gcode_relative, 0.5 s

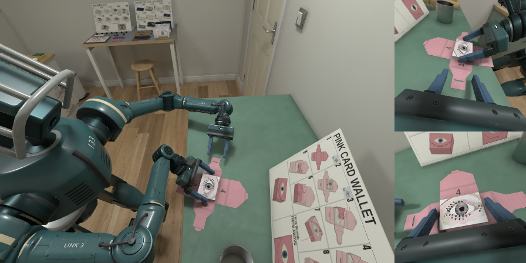R 466 124 22, 76 -4 -64, -5 -100 0, 110. L 480 263 44, -5 -85 -53, -100 6 0, 56. Base. Camera 545 -242 680, -19 69 -70, 97 22 -6

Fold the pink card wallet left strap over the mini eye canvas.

T1 G91 G1 X-4.8 Y-4.7 Z22.4 A0.2 B0.2 C15.2 S89.9
